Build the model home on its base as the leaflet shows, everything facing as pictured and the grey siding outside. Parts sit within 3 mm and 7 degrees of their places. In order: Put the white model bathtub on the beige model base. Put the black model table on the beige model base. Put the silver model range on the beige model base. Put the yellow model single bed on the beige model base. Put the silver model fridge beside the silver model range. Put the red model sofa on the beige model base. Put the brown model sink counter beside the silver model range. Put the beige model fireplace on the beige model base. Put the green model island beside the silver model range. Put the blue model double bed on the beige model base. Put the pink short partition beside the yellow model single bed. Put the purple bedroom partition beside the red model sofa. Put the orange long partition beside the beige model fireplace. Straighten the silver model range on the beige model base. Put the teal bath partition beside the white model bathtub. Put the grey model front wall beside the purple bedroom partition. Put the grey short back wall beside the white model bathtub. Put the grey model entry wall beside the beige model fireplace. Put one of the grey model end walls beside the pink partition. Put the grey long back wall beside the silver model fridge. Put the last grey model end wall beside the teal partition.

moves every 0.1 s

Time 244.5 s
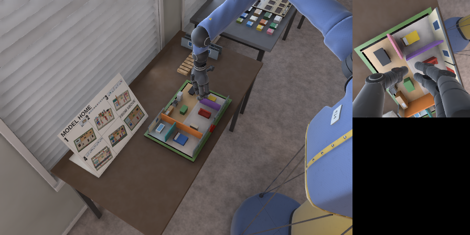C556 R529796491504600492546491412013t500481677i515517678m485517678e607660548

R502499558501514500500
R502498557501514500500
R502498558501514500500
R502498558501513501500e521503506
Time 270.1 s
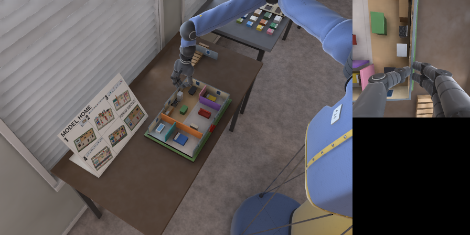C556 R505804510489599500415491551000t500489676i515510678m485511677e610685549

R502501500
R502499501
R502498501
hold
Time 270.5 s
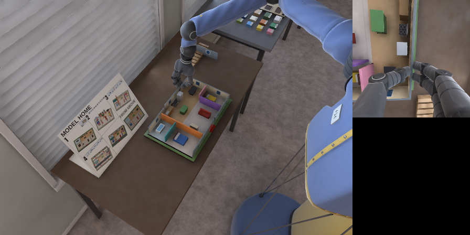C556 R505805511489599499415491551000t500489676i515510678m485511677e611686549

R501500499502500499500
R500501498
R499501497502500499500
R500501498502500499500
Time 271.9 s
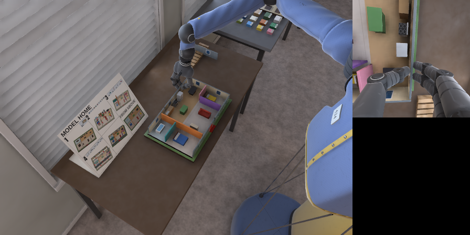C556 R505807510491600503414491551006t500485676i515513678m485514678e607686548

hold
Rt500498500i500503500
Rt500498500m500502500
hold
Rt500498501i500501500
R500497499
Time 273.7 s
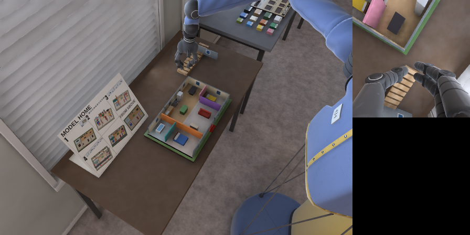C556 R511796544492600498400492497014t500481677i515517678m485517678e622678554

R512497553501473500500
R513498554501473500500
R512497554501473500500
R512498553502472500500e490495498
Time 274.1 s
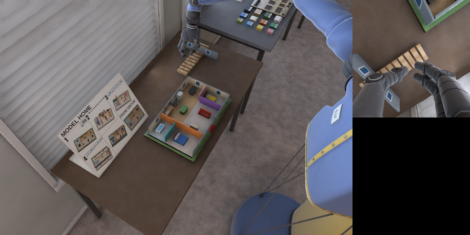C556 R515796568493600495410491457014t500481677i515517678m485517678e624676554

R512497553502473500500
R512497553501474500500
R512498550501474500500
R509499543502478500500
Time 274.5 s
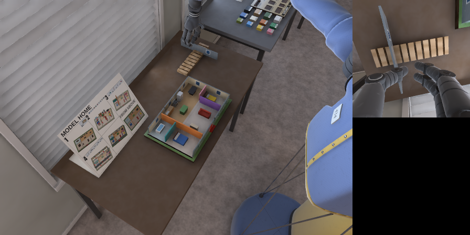C556 R520796592495600492435491424014t500481677i515517678m485517678e618674553

R508500534502482500500
R505504519502489500500
R503508506502496500500
R501506500501499500500
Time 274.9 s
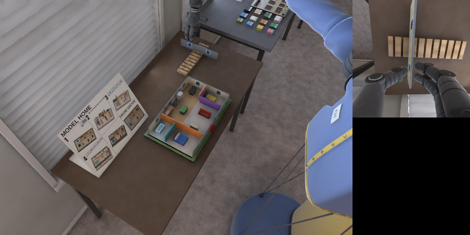C556 R522799603496600493450492414014t500481677i515517678m485517678e613676551

hold
R501499498
hold
hold
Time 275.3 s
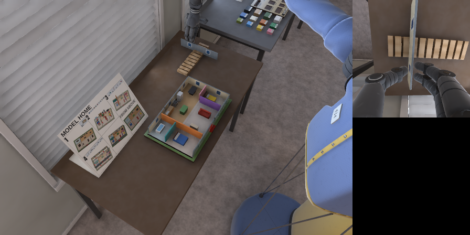C556 R522799603496600493450492414014t500481677i515517678m485517678e613676551

hold
R499503496t500502499i500499499
R498508494501500500500t500506498i500496498m500497499
R498510495t500502499i500498499m500499500
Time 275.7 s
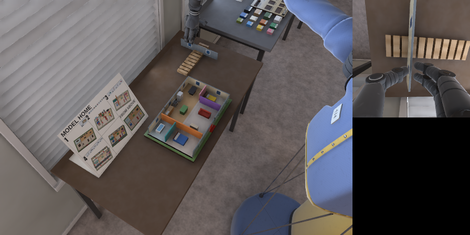C556 R521802602496600494450493414009t500484676i515515677m485516677e612677550

R500509497t500505498i500496499m500497499
R501506498500500500500t500508497i500494498m500494498
R501504499t500509497i500493498m500493498
R502503499t500505498i500496499m500496499
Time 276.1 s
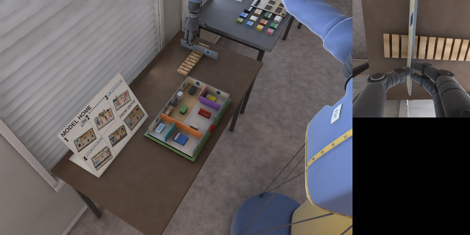C556 R521805602496600494450493414000t500489674i515512676m485512676e611680550

R502503500t500500501i500499500m500500501
R503504501t500499501
R503504501t500498501i500500501m500501500
R503502500
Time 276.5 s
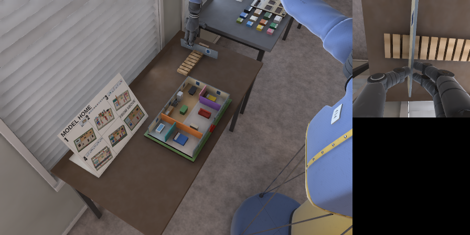C556 R521807603496600494450493414004t500487675i515513677m485513677e610681549

hold
R501497498t500500501i500499500m500501501
Rt500499501
Rt500502499i500498499m500499500
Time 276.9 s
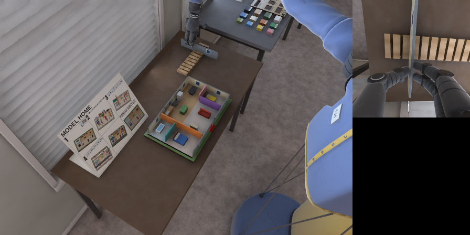C556 R521807603496600494450493414006t500486676i515513678m485515678e610681550

Rt500509496i500492497m500493497
R501497499t500510495m500492497
R501492498t500510496i500492497e490499498
R501485498t500510496i500492497m500493498
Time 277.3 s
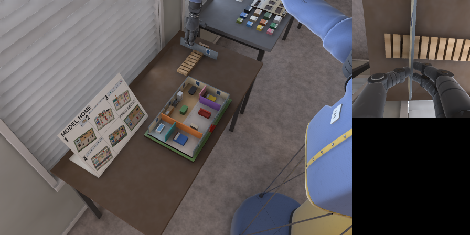C556 R521806603496600494450493414002t500488675i515512677m485512677e610679550

R501475497i500491497
R500468494t500511495i500490496m500492497
R497464481t500512495i500489496m500491497
R492464465t500513494i500489495
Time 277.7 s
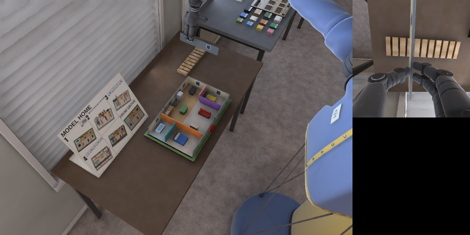C556 R520792598496600494450493414001t500488675i515511677m485512677e615673552

R488470453
R486477445499500499500t500515493i500488495m500490496e500491500
R485484441e496493499
R485488440t500516492i500486494m500489495e495497499
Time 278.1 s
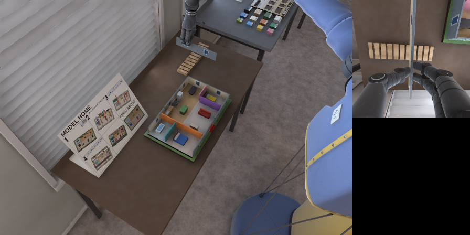C556 R514783574496600495450493414001t500489675i515511677m485512677e620667553

R484491440e491499498
R485494440498500500500t500517491i500485493m500487495e487502496
R484495439e486502496
R484498439t500519491i500484493e483502495
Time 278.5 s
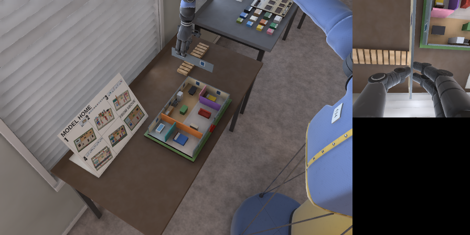C556 R508781547496600494450493414000t500489675i515511677m485512677e617666552

R484499438e479505493
R484496440t500520490i500483492m500486494e477501492
R485499440e475502491
R485499440t500521488i500481491m500484493
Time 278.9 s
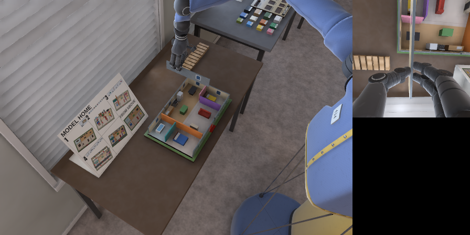C556 R501781521496600494450493414000t500489675i515511677m485512677e608666549

R485499439
R484498440498500500500t500522488i500480491m500483493
R484498440
R484498439t500523487i500480490e466492483
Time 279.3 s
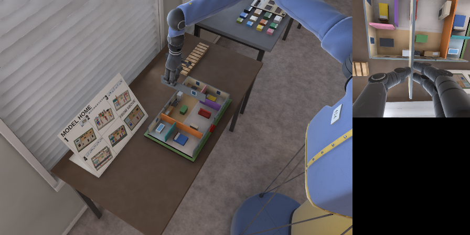C556 R494781494496600492450491414000t500489675i515511677m485512677e596669543

R485498440e464484480
R485497439e463491478
R485498440
R484499440
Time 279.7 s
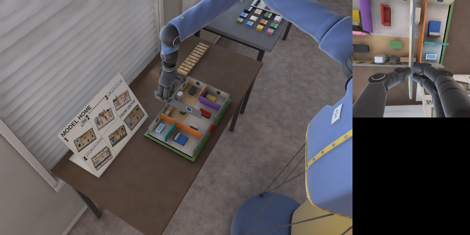C556 R488781467497600492450492414000t500489675i515511677m485512677e579664533

R485500441e466506476
R484498441499500501500e467504474
R485500440e466505471
R486504441e465507468
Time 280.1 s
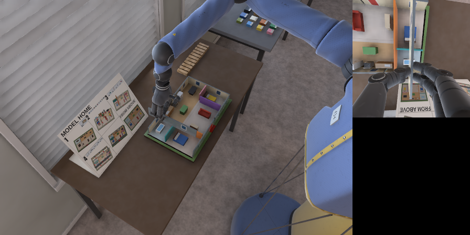C556 R481782441496600492450491414000t500489675i515511677m485512677e564666520

R487514449
R490526461499500500500
R495532479
R500533494
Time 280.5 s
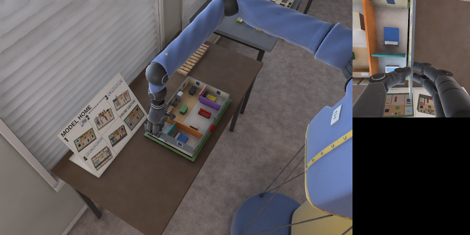C556 R478794427497600491450491414000t500489675i515511677m485512677e553673509

R502527500
R502518500e500511499
R501508499
hold
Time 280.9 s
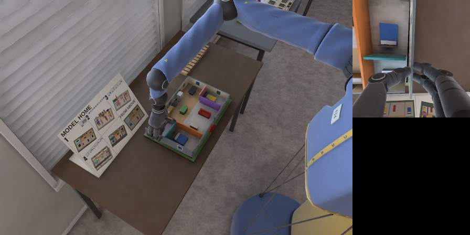C556 R478802427496600491450490414000t500489675i515511677m485512677e552678508

hold
R501498499
hold
hold
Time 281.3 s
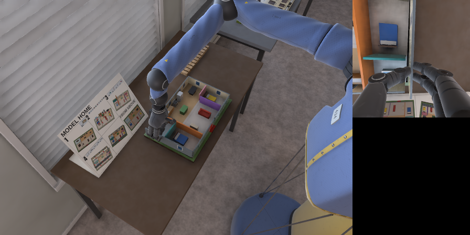C556 R478802427496599491450490414000t500489675i515511677m485512677e553678508

hold
R501499500i500479489m500484493
R503500501499501499500
R504501502497502498500
R504501502497502498500
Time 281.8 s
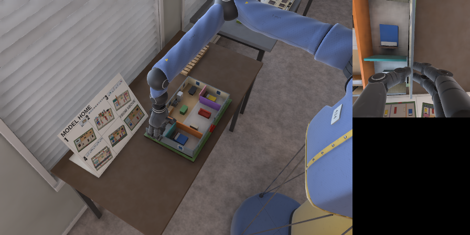C556 R479802428497599489449489415000t500489675i515511677m485512677e554679509

R503502502
R502503500
R502503499
R501504499499500499500
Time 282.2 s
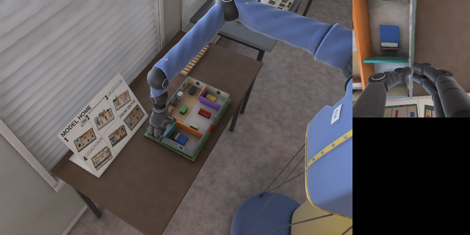C556 R479804429498599487448488416000t500489675i515511677m485512677e554681510

R500503500
R499501500
R499499500
R499499500501500500500
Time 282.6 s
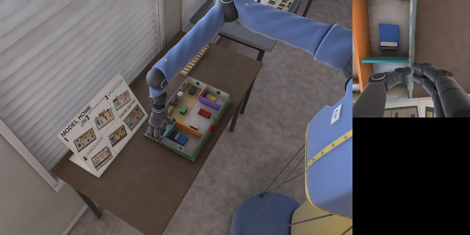C556 R479805429499599486448488416000t500489675i515511677m485512677e554682510

R500499500501500501500
R501500499501500502500
R502500499501500502500
R502501498501500502500
